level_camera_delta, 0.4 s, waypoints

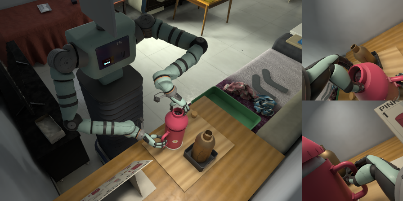R 91 992 589, 93 26 26, 27 0 -96, 5, tips 13 30 105, 18 48 105, 3 48 105. L 149 826 651, 0 100 0, -95 0 32, 47, tips 13 -9 105, 17 -70 105, 3 -69 105. Base. Camera 1924, 1 75 66, 100 -2 0

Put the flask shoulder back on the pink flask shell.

R500500500500500500499t500501500m500499500 L500510500500501500485t502469493i500521496m501511497 B500499500
